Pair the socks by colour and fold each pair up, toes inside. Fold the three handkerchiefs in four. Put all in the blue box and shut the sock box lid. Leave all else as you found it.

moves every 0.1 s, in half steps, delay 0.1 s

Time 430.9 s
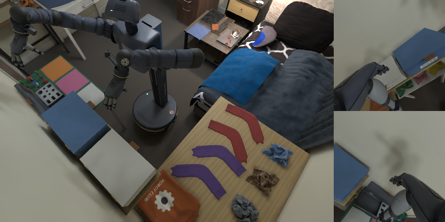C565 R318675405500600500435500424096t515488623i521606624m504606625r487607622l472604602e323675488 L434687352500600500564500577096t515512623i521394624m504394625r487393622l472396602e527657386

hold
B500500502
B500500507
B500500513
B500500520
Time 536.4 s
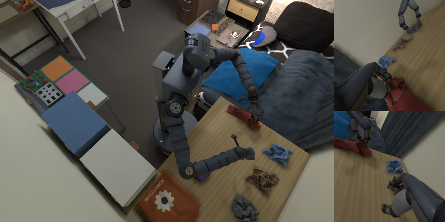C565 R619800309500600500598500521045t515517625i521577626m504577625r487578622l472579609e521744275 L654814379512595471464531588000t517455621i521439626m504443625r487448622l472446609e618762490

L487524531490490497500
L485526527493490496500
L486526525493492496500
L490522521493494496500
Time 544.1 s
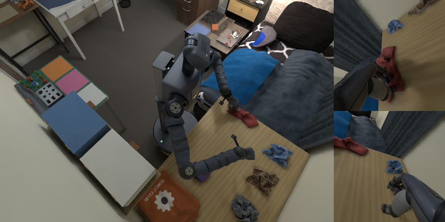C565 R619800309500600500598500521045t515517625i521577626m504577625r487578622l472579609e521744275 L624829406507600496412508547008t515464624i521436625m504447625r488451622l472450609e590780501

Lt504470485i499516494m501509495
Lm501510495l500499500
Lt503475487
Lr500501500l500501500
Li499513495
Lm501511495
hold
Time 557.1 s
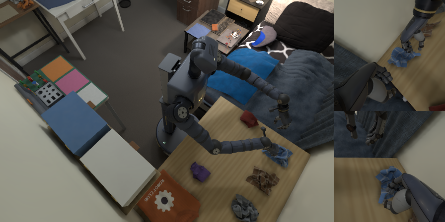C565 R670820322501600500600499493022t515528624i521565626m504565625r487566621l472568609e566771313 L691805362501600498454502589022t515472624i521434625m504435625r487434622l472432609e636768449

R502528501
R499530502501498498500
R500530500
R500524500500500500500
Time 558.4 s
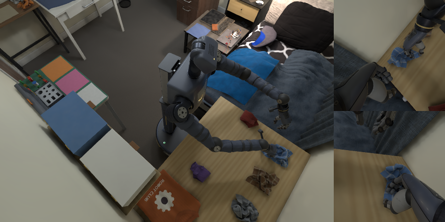C565 R671830322502600500600498497010t515536622i521560624m504563624r487560621l472562609e567772317 L691805362501600498454502589022t515472624i521434625m504435625r487434622l472432609e636768449

Rt501510496m500497499r500499500l500499500
Rt499488505i501505502m500501502r500502500l500502500
Rt499491504i501503502m500503502r500499500l500499500
Rt499491504i501504502m500500502r500497500l500497500
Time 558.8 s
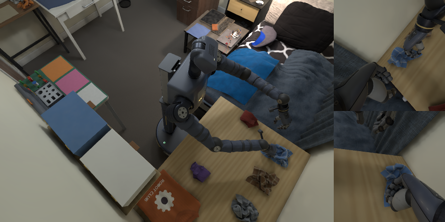C565 R671830322502600500600498497000t516544620i520556623m504559624r487559621l472561609e567772317 L691805362501600498454502589022t515472624i521434625m504435625r487434622l472432609e636768449

Rt499499502i500499501m500497501r500496500l500495500
Rr500496500l501495500
Rt500502501i500497500m500495500r500496500l501495500
Rt500503500i500496500m500495500r500496500l500495500
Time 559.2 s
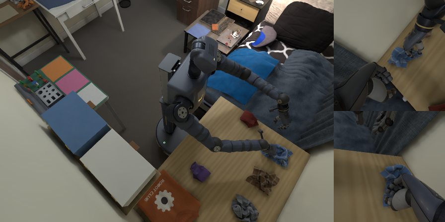C565 R672830322502600500600498497004t515538624i521557625m504557625r487555621l472556609e567772317 L691805362501600498454502589022t515472624i521434625m504435625r487434622l472432609e636768449

Rt500504500m500495500r500495500l500495500
Rt500504500i500496500m500495500r500495500l500495500
Rt500504500i500496500m500495500r500495500
Rt500505500i500495500m500495500
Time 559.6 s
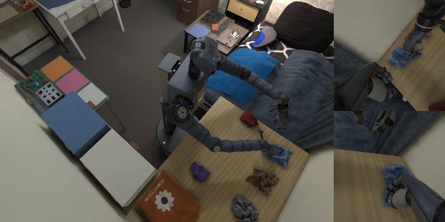C565 R671830322502600500600498497000t515541624i521553625m504551626r487549621l472550609e567772317 L691805362501600498454502589022t515472624i521434625m504435625r487434622l472432609e636768449

Rt500505500i500495500m500496500
Rt500505499m500499499
Rt502516494i499490496m500495497
Rt503530487i498483493m501491495
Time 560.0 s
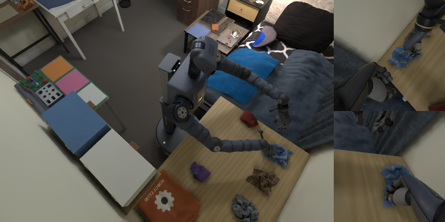C565 R671829322502600500600498497000t515542625i522552626m504549626r487547621l472549609e567772317 L691805362501600498454502589022t515472624i521434625m504435625r487434622l472432609e636768449

Rt505537481i497479490m501489494
Rt505535482i498478490
hold
hold
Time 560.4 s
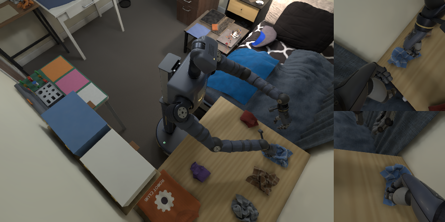C565 R672830322502600500600498497000t516547624i522553626m507547625r487547621l472549609e567772317 L691805362501600498454502589022t515472624i521434625m504435625r487434622l472432609e636768449

Rm498491495
hold
hold
hold
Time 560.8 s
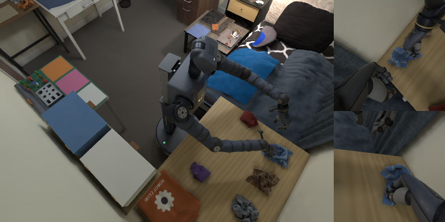C565 R672830322502600500600498497000t514549624i523551626m503545624r487546621l472549609e567772317 L691805362501600498454502589022t515472624i521434625m504435625r487434622l472432609e636768449

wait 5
R497496500
R496486499
R494476498
R491470495
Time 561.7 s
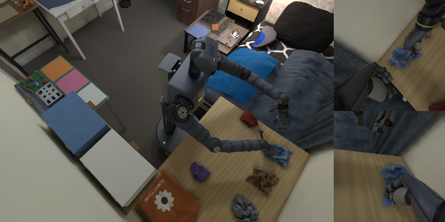C565 R671829322502600500600498497000t514549624i523551626m503545624r487546621l472549609e567772316 L691805362501600498454502589022t515472624i521434625m504435625r487434622l472432609e636768449

R488472495
R485476493
R481480489500498497500t501494501i498499499m501505501r500504500l500504500
R478484486501498496500i499500500
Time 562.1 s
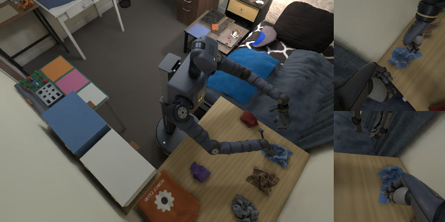C565 R668822320502600500600498497000t514549624i523551626m503545624r487547621l472549609e562774311 L691805362501600498454502589022t515472624i521434625m504435625r487434622l472432609e636768449

R473486485501498496500t500494500
R470486482500498497500t499497499i500497499
R469490478500498497500t499498499i500496499
R469492478501498496500t499501499i500496499
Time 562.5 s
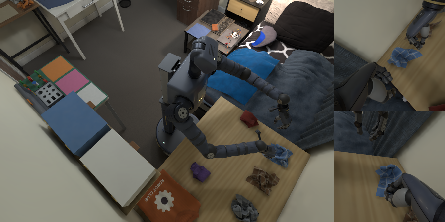C565 R663819317505600500600495498000t515545623i522553627m504548624r487550621l472553609e557776307 L691805362501600498454502589022t515472624i521434625m504435625r487434622l472432609e636768449

R469494478t500503499
R469496478500498497500t500503499m500501500
R473498482
R478500486
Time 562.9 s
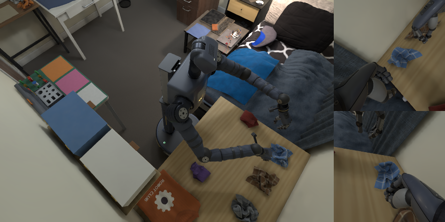C565 R656818312508600500600492499000t515544623i523552626m504550625r487550621l472553609e549778302 L691805362501600498454502589022t515472624i521434625m504435625r487434622l472432609e636768449

R488498492
R497500497
Rt500502499
hold
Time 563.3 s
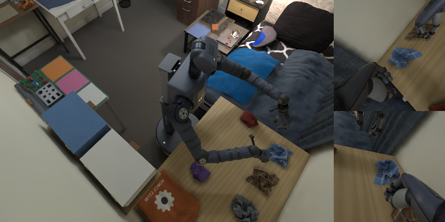C565 R653818310508600500600492500000t515544623i523552626m504550625r487550621l472553609e546778300 L691805362501600498454502589022t515472624i521434625m504435625r487434622l472432609e636768449

Ri500498499r500501500
R506500502500504500500t499495500i501506501m500506501r500506501l499506501
R513500506500508500500t499483501i500516501m499515502r500514501l499512501 L500500503
R521500510502514501500t500476501i501522502m499525503r500517500l500520500 L500500506
R523500510502516501500i500518500m500516500r501518499l501517499 L502498507
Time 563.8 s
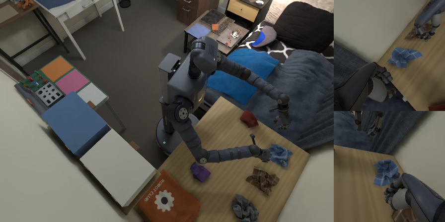C565 R655818311508600500600492497004t514538623i523556627m504556626r487557622l471559610e548779301 L691805362501600498454502589022t515472624i521434625m504435625r487434622l472432609e636768449

R525500511500518503500i499512499m501509499 L500498506
R526502509500520503500i498504498m501503498r500506500l501505500 L499498507
R528502511500522503500 L501498508
R526502512500522503500l500501500 L503498508
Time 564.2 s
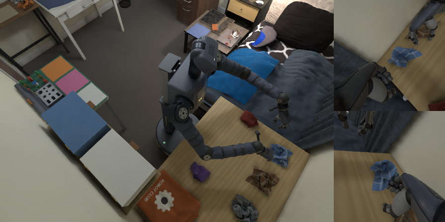C565 R661818313506600500598494481041t514518624i522575626m504574625r488575621l472577609e556778308 L691804363501600498454502589022t515472624i521434625m504435625r487434622l472432609e636768451

R525502511500524503500t501501500e533488526 L502500507
R523506510500524503500 L502500507
R523506510500524503500 L502498507
R519506508500524503500 L502498507
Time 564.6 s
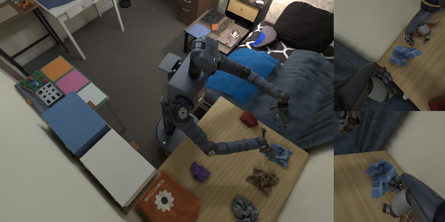C565 R666819315503600500594497466041t515519624i521575626m504575625r487575622l472577609e561776313 L692804365501600498454502589022t515472624i521434625m504435625r487434622l472432609e636768452

R518508507500524503500 L502498507
R516510506500524503500 L503498505
R512510505500518503500 L503500505
R509516505500512503500e519484511 L503500505
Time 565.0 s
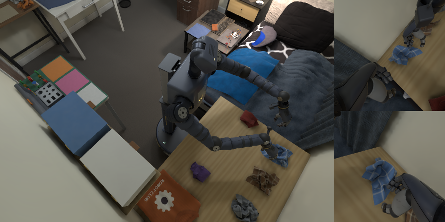C565 R670821317501600500586499449041t515519624i521575626m504575625r487575622l472577609e568773320 L692804366501600498454502589022t515472624i521434625m504435625r487434622l472432609e636768453

R507526504e514484502 L503500505
R506534500500502500500e510488501
R504534501e507490501 L503500503
R504528501e507490501 L503500503
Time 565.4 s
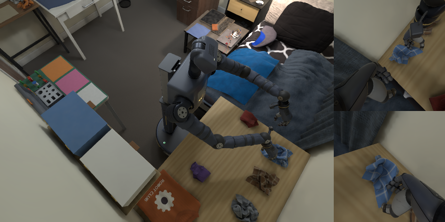C565 R672828318499600500583500444041t515519624i521575626m504575625r487575622l472577609e572770322 L693804367501600498454502589022t515472624i521434625m504435625r487434622l472432609e636768453

R502516501e504494501
hold
hold
Rt500500501
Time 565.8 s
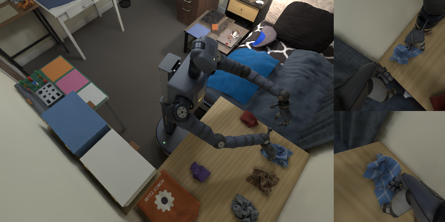C565 R672830318500600500583500444040t515519624i521575626m504575625r487575622l472577609e572769322 L693804368501600498454502589022t515472624i521434625m504435625r487434622l472432609e636767453

Rt500504500i500497500m500499500r500494500l500494500
Rt501515497i500491498m500496499 L500500500
Rt502526493i499485497m500493498r500495500l500495500
Rt502521494m500493499r500497500l500497500
Rt501507498i500495499r500496500l500496500
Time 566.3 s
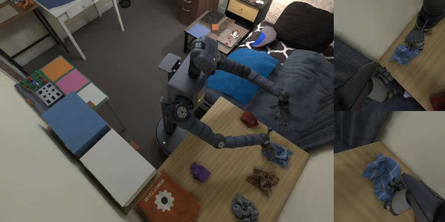C565 R672830318500600500583500444013t516538620i520563623m504569623r487569622l472571609e572769322 L694804368501600498454502589022t515472624i521434625m504435625r487434622l472432609e636767453

Rt500496503i500500501r500495500l500495500
Rt499492504i500502501m500499501r500495500l500495500
Rt499493503i500502501r500498500l500498500
Rt499493502i501504501m500501501r500502500l500502500
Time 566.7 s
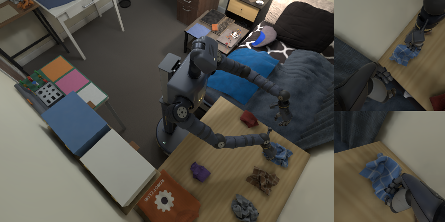C565 R672830318500600500583500444011t516538622i520561624m504566624r487564622l472566609e572769322 L693804368501600498454502589022t515472624i521434625m504435625r487434622l472432609e636767453

Rt499493502i501504501m500500501r500503500
Rt499493502i500504501r500503500l500503500
Rt500499501i500502501m500501501r500497500l500497500
Rt501508498i500496499m500499500
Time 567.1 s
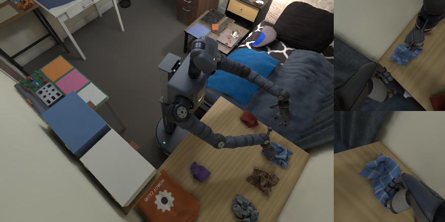C565 R672830318500600500583500444019t515532624i521565625m504566625r487566622l472568609e572769322 L693804368501600498454502589022t515472624i521434625m504435625r487434622l472432609e636767453

Rt502516495i500492498m500497499r500496500
Rt501515495i500492498l501498500
Rt500507498i500496499
Rt500499501i500500501r500498500l500498500
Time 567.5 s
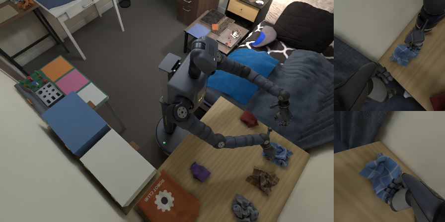C565 R672830318500600500583500444002t516544620i521559623m504563624r487562622l473563609e572769322 L694804368501600498454502589022t515472624i521434625m504435625r487434622l472432609e636767453

Rt499496502i500501501m500500501
Rt499495502i500502501
Rt499495502r500498500l500498500
Rt500496502
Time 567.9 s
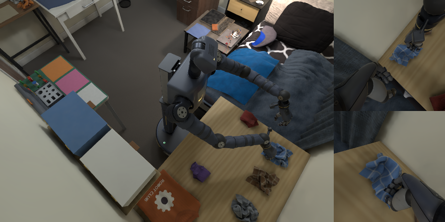C565 R672830318500600500583500444007t515539622i521559624m504563624r487560622l472562609e572769322 L693804368501600498454502589022t515472624i521434625m504435625r487434622l472432609e636767453

Rt500496501i500502501
hold
Rm500500501
hold
Rt500498501i500502501
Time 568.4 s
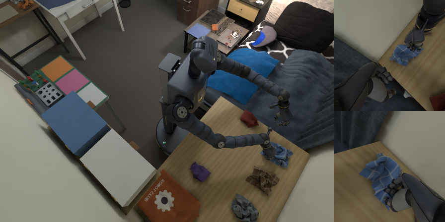C565 R672830318500600500583500444010t515536623i521560625m504563625r487558622l472560609e572769322 L693804368501600498454502589022t515472624i521434625m504435625r487434622l472432609e636767453

R498504499498500496500
R498506499494500492500
R497508500495500493500t501508498i500496499m500498500r500499500l500499500e492506491
Rt502520493i500489496m500494498
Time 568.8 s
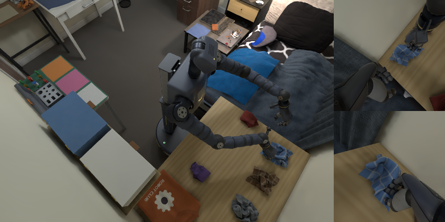C565 R672830318504600497583495444009t515537623i521561625m504563625r487558622l472560609e571770320 L693804368501600498454502589022t515472624i521434625m504435625r487434622l472432609e636767453

Rt504529486i499484493m500491496r500499500
Rt503524487i499486494r500499500l500499500
Rt503523488r500499500
hold
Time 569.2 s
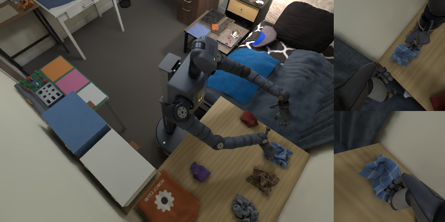C565 R672830318504600497583495444000t516544621i521558624m504559624r487557622l472559609e570770320 L694804368501600498454502589022t515472624i521434625m504435625r487434622l472432609e636767453

Rt503523488m501493498r500499500l500499500
hold
Rr500499500
Rt503524488i499484494l501499500
Rr500499500
Rm500493497
Rm500492497r500499500l500499500
R497498497
R495488496t504524487
R494478495i500482493
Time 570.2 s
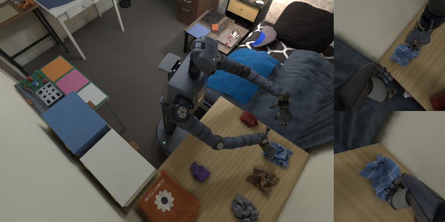C565 R672830318504600497583495444000t515545622i519559625m504558624r487555622l473556609e570770319 L694804368501600498454502589022t515472624i521434625m504435625r487434622l472432609e636767453

R491470492
R485472490500496500500
R481478489498492499500t504525487r500499500
R478486486498486499500l500499500
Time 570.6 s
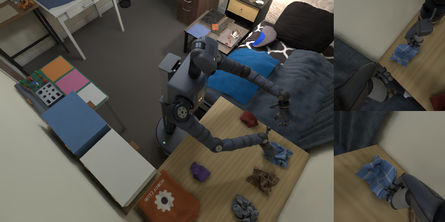C565 R670824316504600497584495445000t515545622i519559625m503558624r487554622l473556609e568770315 L694804368501600498454502589022t515472624i521434625m504435625r487434622l472432609e636767453

R475488483498480499500
R472488481500478497500
R467490480501480498500m501492497
R467492480501482498500
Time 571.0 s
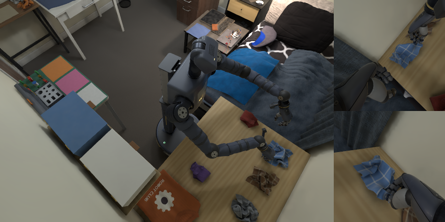C565 R664822313507600497590493457000t516545622i519559625m503558624r487554622l472555609e560772306 L694804368501600498454502589022t515472624i521434625m504435625r487434622l472432609e636767453

R469494478500482497500
R472498481498484499500i501481493
R475500483500488500500r500499500
R485500490500492500500t502525486l500499500
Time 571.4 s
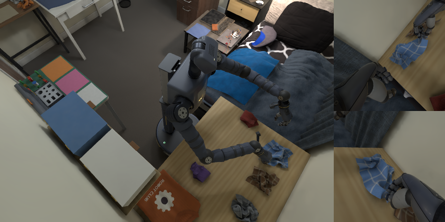C565 R658820308508600497595491469000t517546622i519559625m504556624r487554622l472555609e552773299 L694804368501600498454502589022t515472624i521434625m504435625r487434622l472432609e636767453

Ri501480492
R499500502
hold
Rt501524487
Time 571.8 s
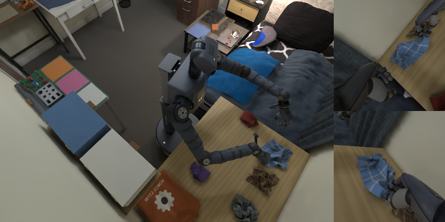C565 R656820307509600497596491473000t519547622i521560626m504555624r487553622l472554609e549773297 L694804368501600498454502589022t515472624i521434625m504435625r487434622l472432609e636767453

Rt501524487
hold
Rm500496498r500499500
hold
R500498500
Rl500499500
Ri498479491m501497499
hold
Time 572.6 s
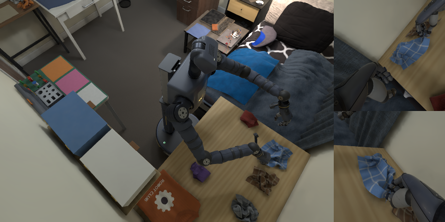C565 R656820307508600497596491473000t519548621i521560626m504552622r487552622l472554609e549773297 L694804368501600498454502589022t515472624i521434625m504435625r487434622l472432609e636767453

hold
hold
hold
R502500501e503494497
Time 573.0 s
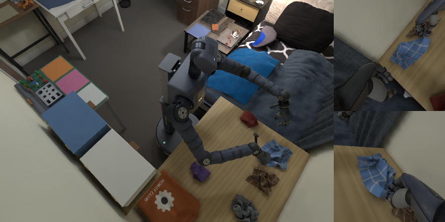C565 R656820307508600497596491473000t518548621i519560626m504552623r487552622l472553609e549773297 L694804368501600498454502589022t515472624i521434625m504435625r487434622l472432609e636767453

R500500506 L500500497 B501500497
R499500510500498500500 L498500493500502500500 B503500493
R498502514 L496500483500504500500 B505500488
R498502517500496500500 L494500476500504500500 B507500484
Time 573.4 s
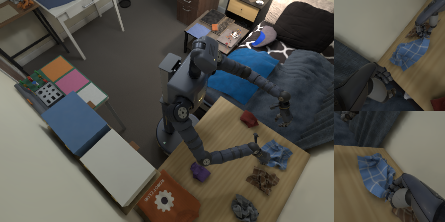C565 R655820306509600497596491472000t518548621i519560626m504552623r487552622l472553609e549773295 L694804363501600498457502590022t515472624i521434625m504435625r487434622l472432609e638767449

R499502523 L492500475500504500500 B508500480
R501500530500496500500 L496500480 B509500479
R504498535502494501500 L498498487500502500500 B509500479
R507500538502494501500 B508500480
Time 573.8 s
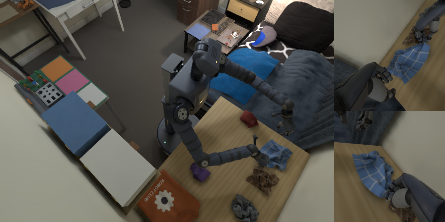C565 R653820303508600497595491470000t518548621i519561626m504552623r487552622l472553609e546774294 L693804346501600498465502593022t515472624i521434625m504435625r487434622l472432609e643767437

R511500536500494500500 L499500502 B507500483
R514498536500494500500 L501500508500498500500 B506500487
R514498530500494500500 L505500515 B505500491
R512500526500494500500 L507500519500496500500 B503500495
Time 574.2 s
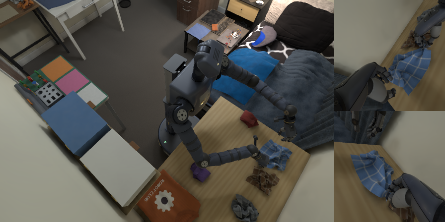C565 R653820303508600498595492470000t518548621i519561626m504552623r487552622l472553609e547774294 L693804339501600498468502595022t515472624i521434625m504435625r487434622l472432609e647767431

R511500520500496500500 L507498522500496500500
R513498516498496499500 L506498521500496500500
R508498512 L504500517
R505500507500498500500 L502500510
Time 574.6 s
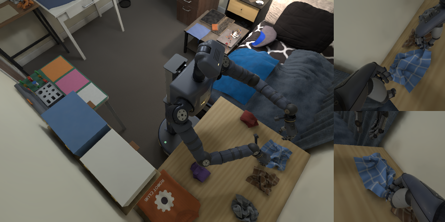C565 R655820306508600497596491472000t518548621i519561626m504552623r487552622l472553609e549774296 L694804342501600498466502594022t515472624i521434625m504435625r487434622l472432609e647767433

hold
hold
hold
hold
hold
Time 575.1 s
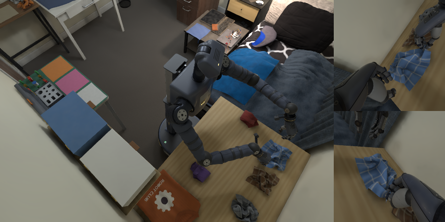C565 R656820307508600497596491473000t518548621i519561626m504552623r487552622l472553609e550774296 L694804343501600498466502594022t515472624i521434625m504435625r487434622l472432609e647767435

hold
hold
hold
hold
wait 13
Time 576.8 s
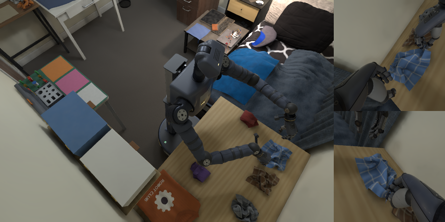C565 R656820307508600497596491473000t518548621i519561626m504552623r487552622l472553609e550774296 L694804343501600498466502594022t515472624i521434625m504435625r487434622l472432609e647767435

hold
hold
hold
hold
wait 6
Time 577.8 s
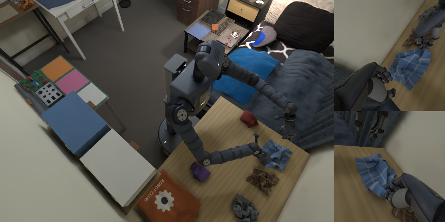C565 R656820307508600497596491473000t518548621i519561626m504552623r487552622l472553609e550774296 L694804343501600498466502594022t515472624i521434625m504435625r487434622l472432609e647767435

hold
hold
hold
hold
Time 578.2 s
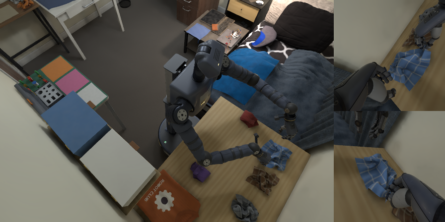C565 R656820307508600497596491473000t518548621i519561626m504552623r487552622l472553609e550774296 L694804343501600498466502594022t515472624i521434625m504435625r487434622l472432609e647767435

hold
hold
hold
hold
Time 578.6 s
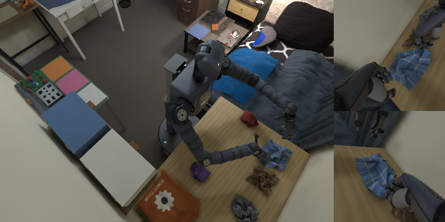C565 R656820307508600497596491473000t518548621i519561626m504552623r487552622l472553609e550774296 L694804343501600498466502594022t515472624i521434625m504435625r487434622l472432609e647767435

hold
hold
hold
hold
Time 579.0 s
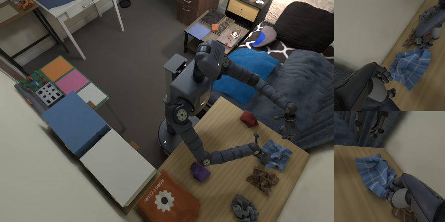C565 R656820307508600497596491473000t518548621i519561626m504552623r487552622l472553609e550774296 L694804343501600498466502594022t515472624i521434625m504435625r487434622l472432609e647767435

hold
hold
hold
L498504499498506499500t500506500i500494500m500494500r500494500l500494500
